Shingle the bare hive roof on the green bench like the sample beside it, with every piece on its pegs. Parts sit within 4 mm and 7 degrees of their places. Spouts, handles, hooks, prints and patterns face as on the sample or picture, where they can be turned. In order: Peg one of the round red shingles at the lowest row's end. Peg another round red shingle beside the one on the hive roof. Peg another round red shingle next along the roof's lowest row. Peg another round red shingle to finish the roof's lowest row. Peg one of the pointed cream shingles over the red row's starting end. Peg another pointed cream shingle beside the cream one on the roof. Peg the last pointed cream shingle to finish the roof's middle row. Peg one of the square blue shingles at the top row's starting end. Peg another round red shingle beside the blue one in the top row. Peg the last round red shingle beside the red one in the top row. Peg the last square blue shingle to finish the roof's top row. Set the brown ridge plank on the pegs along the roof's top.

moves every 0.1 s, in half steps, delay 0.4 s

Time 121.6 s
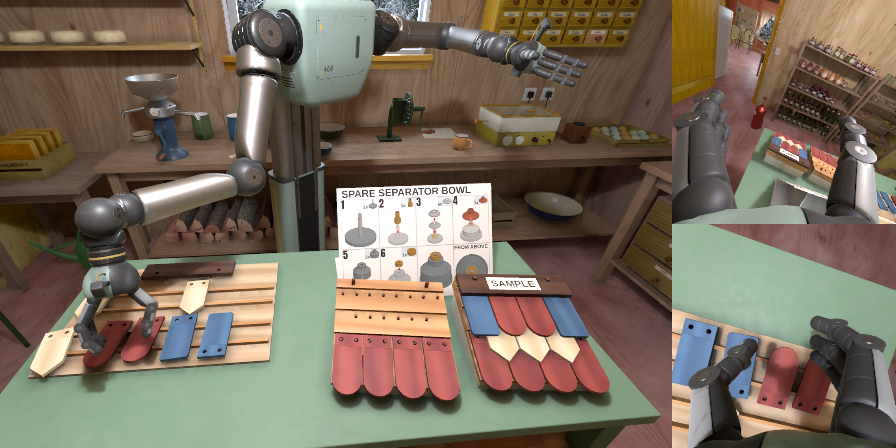C533 R391634361511588454410489457061t500459645i523538647m500538646r477539647e439591452 L635528484520506402407469479126t500576645i523426647m500426647r477426647e603521629

R396520528486498502500
R400526525487500503500
R410528522490500502500
R436528515
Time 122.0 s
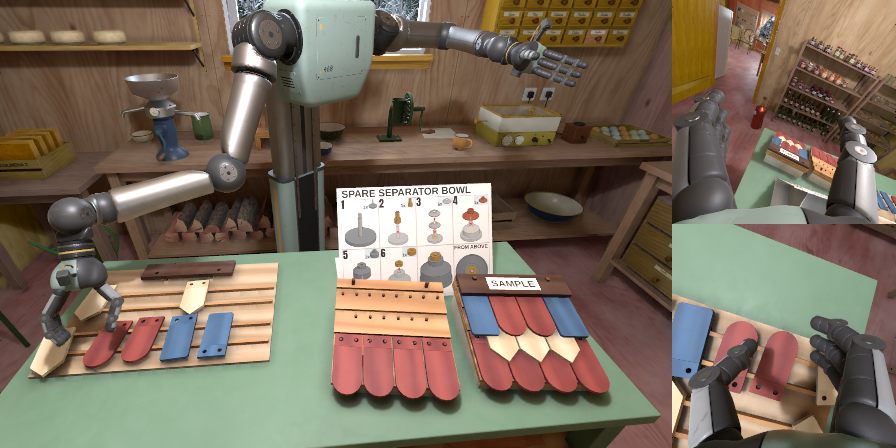C533 R372637366513583446411486457061t500459645i523538647m500538646r477539647e426588452 L635528484520506402407469479126t500576645i523426647m500426647r477426647e603521629

R464524509497502501500
R487514504
hold
R501498503
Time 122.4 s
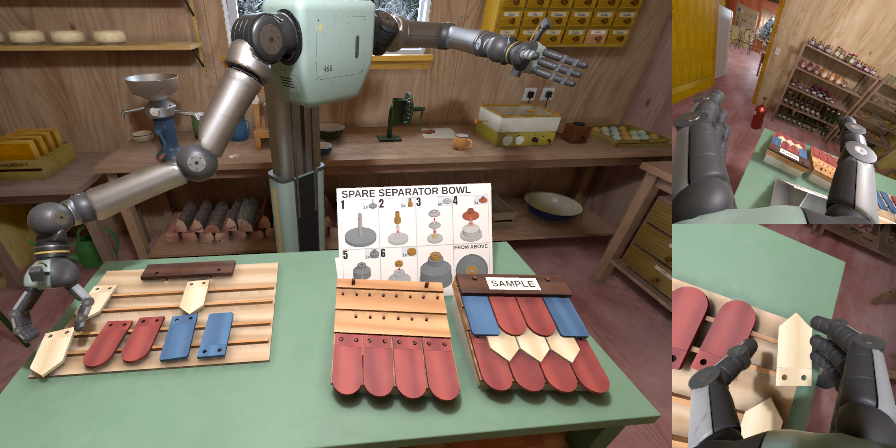C533 R348643372513577437412480457061t500459645i523538647m500538646r477539647e407582457 L635528484520506402407469479126t500576645i523426647m500426647r477426647e603521629

hold
hold
hold
R502500501
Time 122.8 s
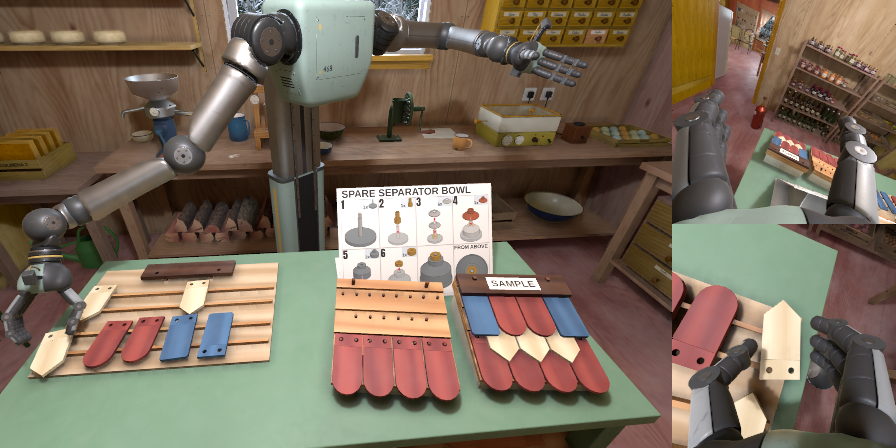C533 R343646372512576436412479458061t500459645i523538647m500538646r477539647e401579458 L635528484520507402407469479126t500576645i523426647m500426647r477426647e604521629

hold
R502498501
hold
hold
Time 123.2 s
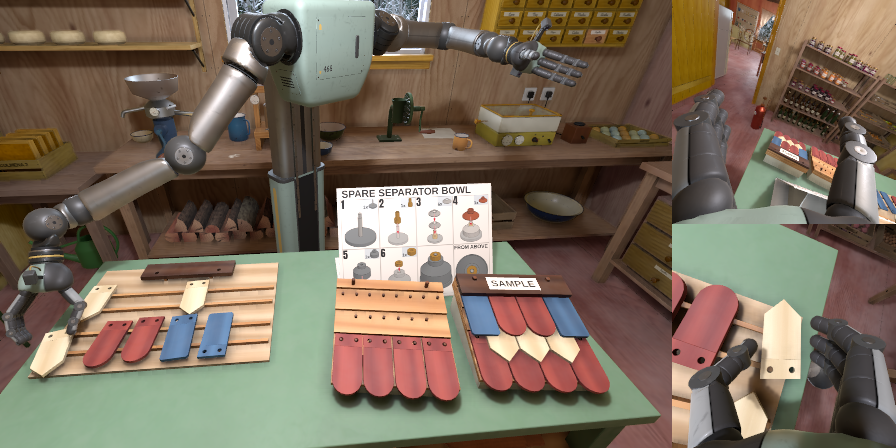C533 R343646373512576436412479458061t500459645i523538647m500538646r477539647e402579459 L635528484520506402407469479126t500576645i523426647m500426647r477426647e603521629

hold
hold
hold
hold
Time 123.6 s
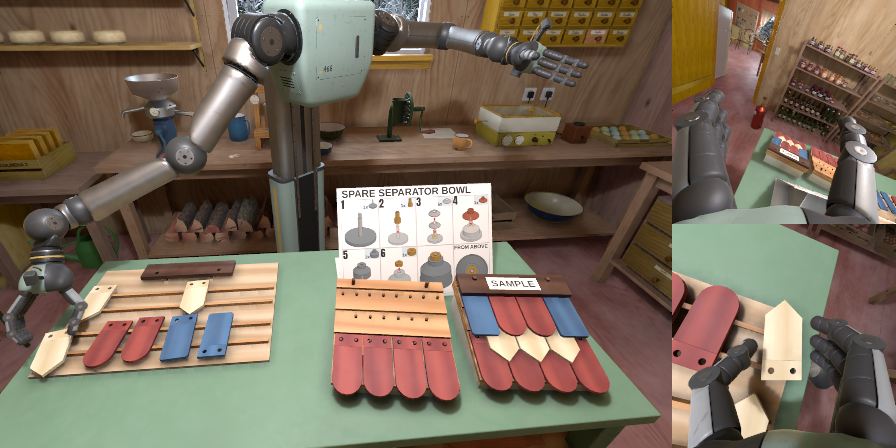C533 R343646372512576437412479458061t500459645i523538647m500538646r477539647e402579458 L635528484520506402407469479126t500576645i523426647m500426647r477426647e603521629

R499504502
R497512501
R497524501
R497530501t500502500i500498500m500498500r500498500
R499526502t500505500i500495500m500495500r500495500
R499516502r500495500
Rt500505500i500495500m500495500r500495500
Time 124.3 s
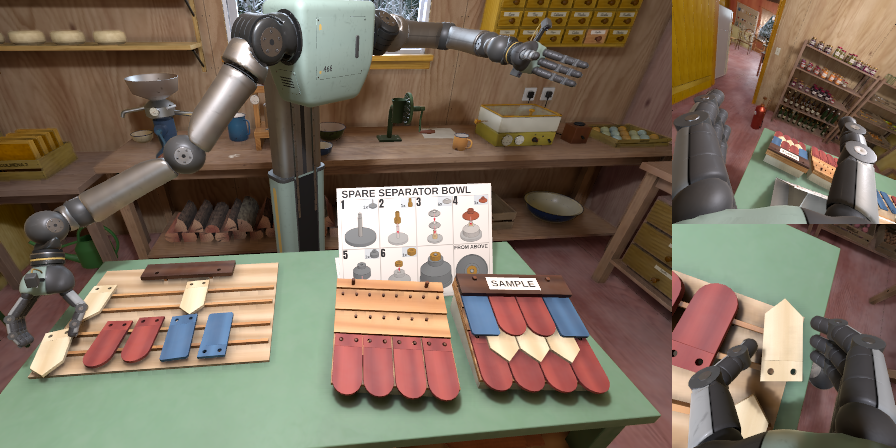C533 R343648372512576436412479458061t500459645i523538647m500538646r477539647e401579459 L635528484520507402407469479126t500576645i523426647m500426647r477426647e603521629

Rt500505500i500495500m500495500r500495500
R501500503t500501500i500499500m500500501r500499500
Rt500513498i500495499m500495499r500493499
Rt500525493i500489497m500489497r500486497
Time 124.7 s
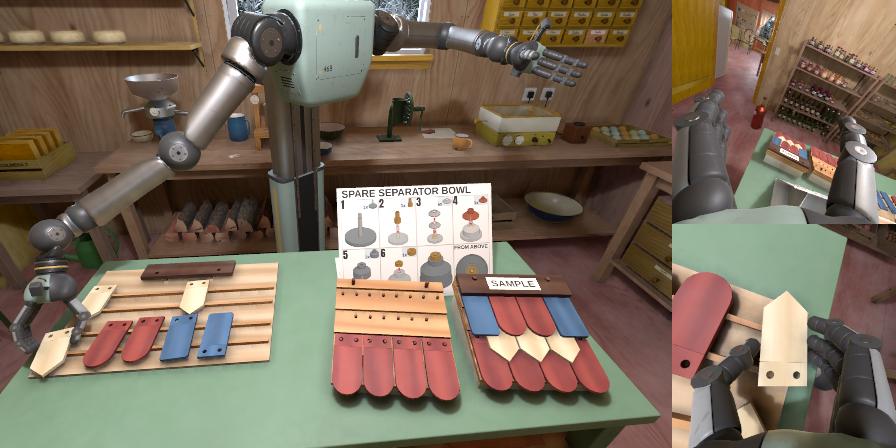C533 R343654372512576436412479458053t500463645i523534647m500534646r477535647e398577459 L635528484520507402407469479126t500576645i523426647m500426647r477426647e603521629

R499496502t500532489i500484496m500484496r500481496
R499484502t500525492i500490498m500490498
R502468501501500498500t500518495i500494499m500494499
R518448496508500493500t500509498i500501501m500500501r500478497
